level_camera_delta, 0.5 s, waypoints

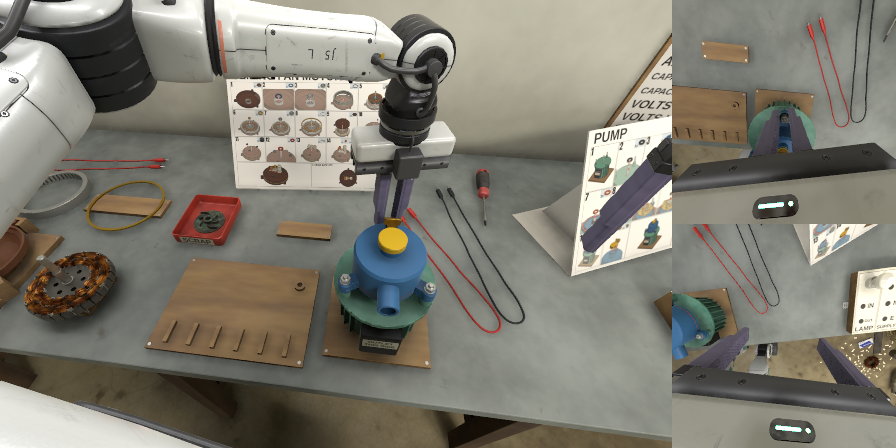R 374 282 205, 0 100 0, 93 0 -37, 128. L 87 376 351, 0 100 0, 99 0 12, 18. Base. Head 15 48. Camera 560, 0 74 67, 100 0 0

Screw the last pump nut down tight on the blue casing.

L494500497500409500482 B500500500 E501500
